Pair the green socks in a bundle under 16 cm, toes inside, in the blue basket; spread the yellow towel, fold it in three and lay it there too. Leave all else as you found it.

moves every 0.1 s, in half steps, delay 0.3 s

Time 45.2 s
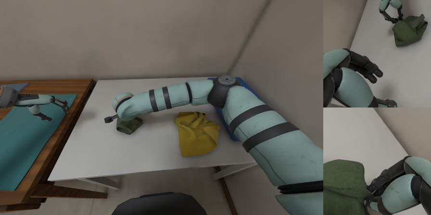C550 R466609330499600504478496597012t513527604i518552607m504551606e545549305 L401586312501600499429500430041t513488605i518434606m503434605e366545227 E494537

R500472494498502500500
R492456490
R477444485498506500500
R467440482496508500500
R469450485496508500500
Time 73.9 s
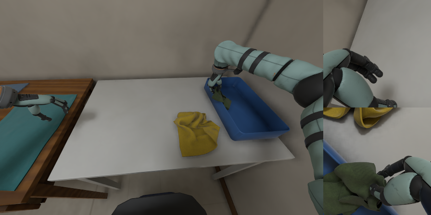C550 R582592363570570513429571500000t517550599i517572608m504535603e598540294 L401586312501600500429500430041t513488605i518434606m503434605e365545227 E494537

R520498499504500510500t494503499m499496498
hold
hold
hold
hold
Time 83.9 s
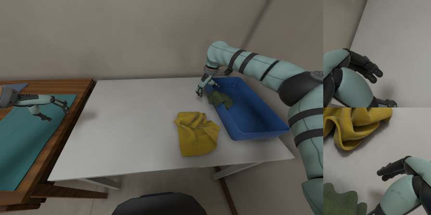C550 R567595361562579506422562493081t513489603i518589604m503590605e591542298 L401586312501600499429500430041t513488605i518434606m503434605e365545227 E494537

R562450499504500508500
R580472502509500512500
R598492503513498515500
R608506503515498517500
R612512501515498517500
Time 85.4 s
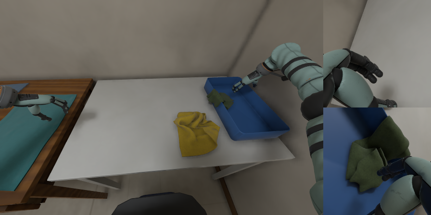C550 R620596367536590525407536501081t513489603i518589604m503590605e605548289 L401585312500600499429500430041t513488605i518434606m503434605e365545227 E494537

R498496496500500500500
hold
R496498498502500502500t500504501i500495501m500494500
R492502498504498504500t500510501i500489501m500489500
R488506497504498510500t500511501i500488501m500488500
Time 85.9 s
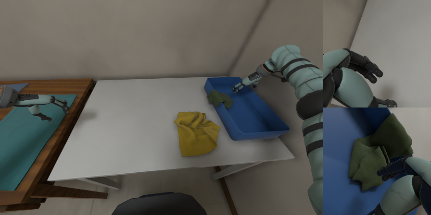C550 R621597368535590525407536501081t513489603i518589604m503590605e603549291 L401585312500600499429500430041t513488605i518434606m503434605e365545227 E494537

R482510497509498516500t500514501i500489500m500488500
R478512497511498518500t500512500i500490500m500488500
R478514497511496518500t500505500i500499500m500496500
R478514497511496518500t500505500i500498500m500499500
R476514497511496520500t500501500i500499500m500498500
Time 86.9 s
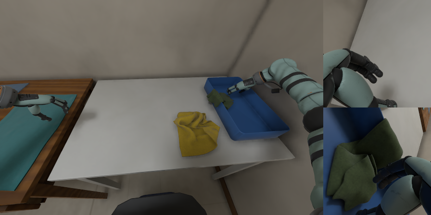C550 R610604369510591540401511500047t513509605i517570606m503569605e610556285 L401585312501600499429500430041t513488605i518434606m503434605e365545227 E494537

R480516499511498518500t500501500i500499500m500499500e492534498
R484520499509498514500t500505500i500496500m500498500e488530503
R488528499506498508500t500498500i501500500m500501500e484528507
R494530498504498504500m500501500e482524509
R496528496i500502500
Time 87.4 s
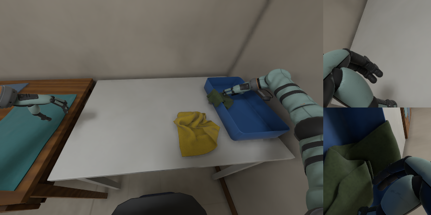C550 R604609369493587548400494497040t513514604i517566605m503566605e611565282 L401585312500600499429500430041t513488605i518434606m503434605e365545227 E494537

R498520496
R498506496
R496500498t500505500i500495500m500495500
R494498498
R494498498t500505500i500495500m500495500
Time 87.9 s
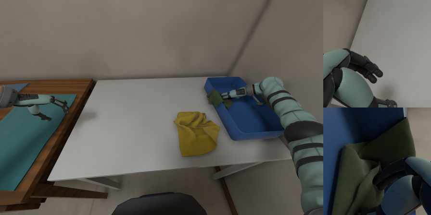C550 R603617369490586550401491496042t513512604i518567605m503566605e608571282 L401585312501600499429500430041t513488605i518434606m503434605e365545227 E494537

R494496496t500504500i500495500m500495500
R494496496t500504500i500495500m500495500
R494498498t500504500i500495500m500495500
R494498498t500504500i500494500m500495500
R494496496t500505500i500494500m500495500
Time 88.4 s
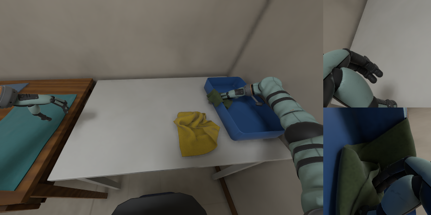C550 R601616369490586550400491496031t512516604i517560605m503560605e609572282 L401585312501600499429500430041t513488605i518434606m503434605e365545227 E494537

R494496496t500505500i500494500m500495500
R494496498t501506500i500494500m500495500
R494496498t501506500i500493500m500495500
R494498498t501507500i500493500m500495500
R494498498t501508499i500492499m500494499
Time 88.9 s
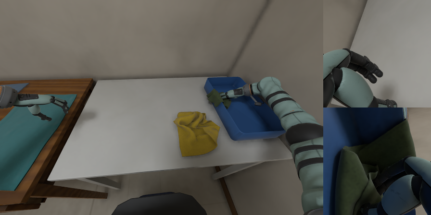C550 R599616369490586550400491496021t512520605i517554606m503553605e609572281 L401585312501600499429500430041t513488605i518434606m503434605e365545227 E494537

R494496498t501504499i500491498m500494499
R496498496i500491498m500494499
R498498496i500496499m500494500
R498498498i500498499m500494500
Rm500494499
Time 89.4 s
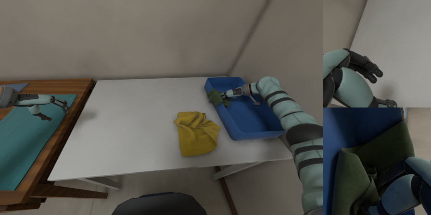C550 R598616369490586550400491496013t512521605i518547606m503547606e610573281 L401585312501600499429500430041t513488605i518434606m503434605e365545227 E494537

Rt501507499i500495499m501498499
Rt501511498i500493498m501497498
Rt501516496i499490497m501496497
Rt501517496i499490496m500494497
Rm500495497
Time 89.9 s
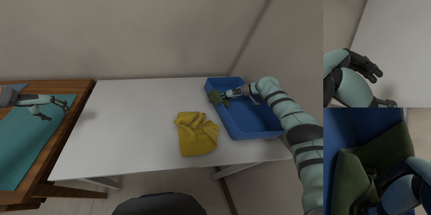C550 R598616369490586550400491496012t512520605i518546606m503543607e610573280 L401585312501600499429500430041t513488605i518434606m503434605e365545227 E494537

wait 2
R498496494i499490497
R496492492
R494488490m501495498
R490486490
R494488492t501504500i500504501m500507502
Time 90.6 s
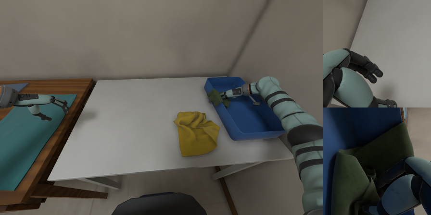C550 R597616369490586550400491496008t512523605i518545606m503543606e610573280 L401585312501600499429500430041t513488605i518434606m503434605e365545227 E494537

R498490496t500483502i501528503m499530503
R498492498t501469499i500543499m499540501
R498492498t501467496i499540496m500538497
R500492496t501479496i499524495
R500488496t500491497i500509497m500513496
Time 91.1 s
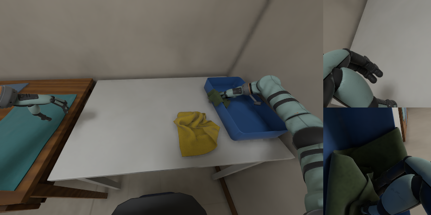C550 R596613367490586550400491496030t512515607i518558609m503559609e613572278 L401585312500600499429500430041t513488605i518434606m503434605e365545227 E494537

R504480498t500498499m500506498
R506470498
R508460498498502498500m500502500
R510450498498502494500m500499500
R504446496493502484500
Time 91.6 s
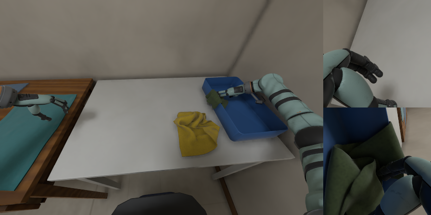C550 R597609367490586550400491496081t513489603i518589604m503591605e613570277 L401585312500600499429500430041t513488605i518434606m503434605e365545227 E494537

R498444492489504477500
R494442492487506471500
R494444492486506469500
R494454492489506475500
R496466494491504482500e493468512
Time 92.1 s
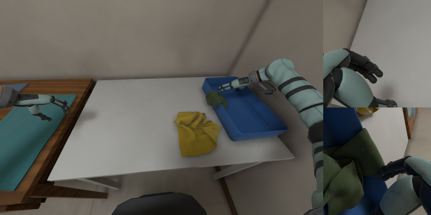C550 R598597366504589545400505499081t513489603i518589604m503590605e615563278 L401585312500600499429500430041t513488605i518434606m503434605e365545227 E494537

R498482496496502490500
hold
hold
R492494496498500496500m500499501
R484492497496502490500t500495498i500505498m500505498
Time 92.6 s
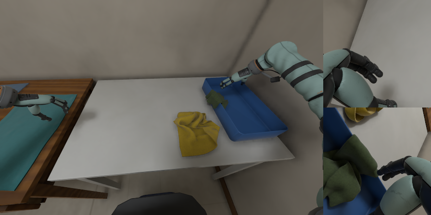C550 R597589365523590538403524502081t513489603i518589604m503590605e615553280 L401586312501600499429500430041t513488605i518434606m503434605e365545227 E494537

R470488495493502482500
R460486494491504474500i500504498
R452482494489506471500
R446482493486506467500
R446484493486506465500
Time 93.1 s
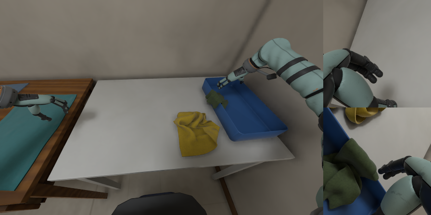C550 R593587365533588534406534502081t513485601i518593602m503594603e614552281 L401585312500600499429500430041t513488605i518434606m503434605e365545227 E494537

R446488493486506467500
R447498491486506467500
R449508490486506465500
R451522490486506465500
R453532490486506467500
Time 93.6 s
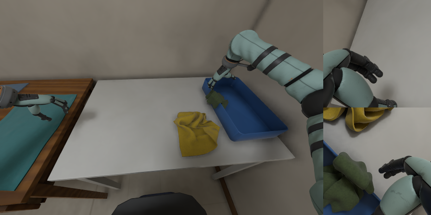C550 R579584362561576521422563502081t513484601i518594602m503595603e604546290 L401586312500600499429500430041t513488605i518434606m503434605e365545227 E494537

R461540490489506473500
R472546491491504478500
R484548493493502486500
R494546494496502492500
R500534496
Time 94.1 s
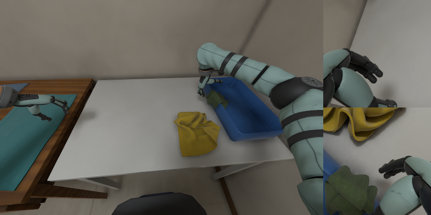C550 R568592359583555510445584497081t513484601i518594602m503595603e589546299 L401586312501600499429500430041t513488605i518434606m503434605e366545227 E494537

R502522498
R504510498
hold
hold
hold
